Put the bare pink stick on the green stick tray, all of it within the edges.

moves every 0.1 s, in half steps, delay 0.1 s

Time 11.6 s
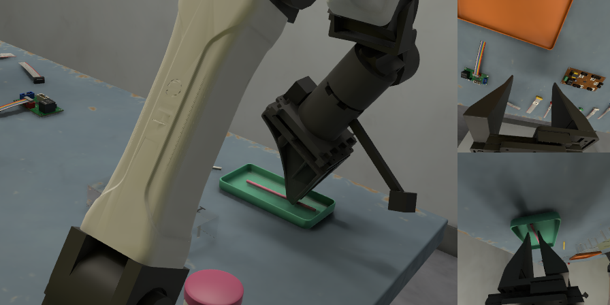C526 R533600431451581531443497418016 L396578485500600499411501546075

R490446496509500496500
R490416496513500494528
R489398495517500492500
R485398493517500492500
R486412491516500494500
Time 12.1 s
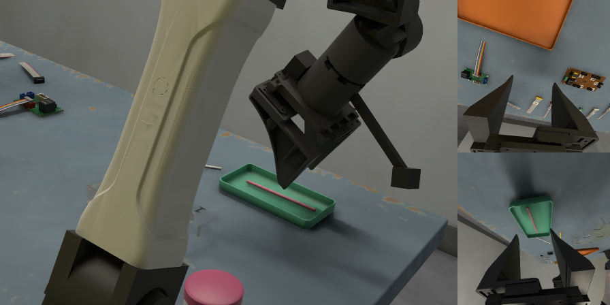C526 R532590430454581536443504418060 L396578485500600499411501546075

R490430489512500496500
R490454494
hold
R500482500
hold
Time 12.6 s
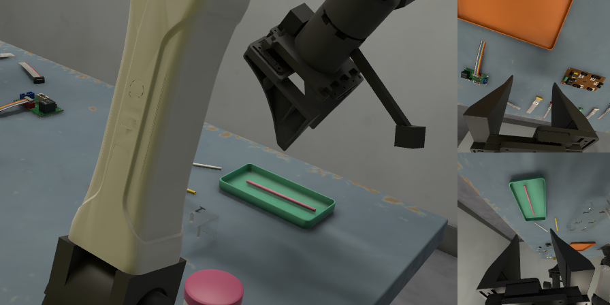C526 R530578428456580541443511418060 L396578485500600499411501546075

hold
hold
hold
hold
hold
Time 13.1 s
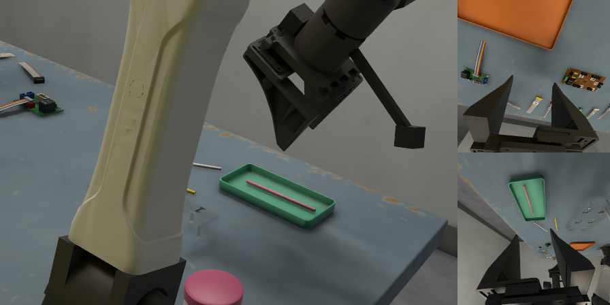C526 R530578428456580541443510418060 L396578485500600499411501546075

hold
hold
